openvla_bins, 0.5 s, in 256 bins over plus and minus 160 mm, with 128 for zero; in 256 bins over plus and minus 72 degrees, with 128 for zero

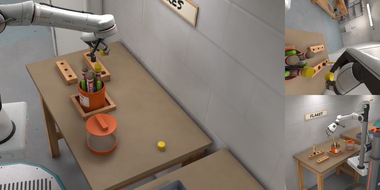R -190 -209 1667, 29 37 88, -80 -41 44, 15, tips 21 40 176, 22 90 178, 9 62 98, -14 58 87, -30 57 79. Camera 1192, 5 -76 -65

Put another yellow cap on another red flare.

97 179 64 128 126 126 0 128 128 128 128 128 128 128 128 128 128 128 128 128 128 128
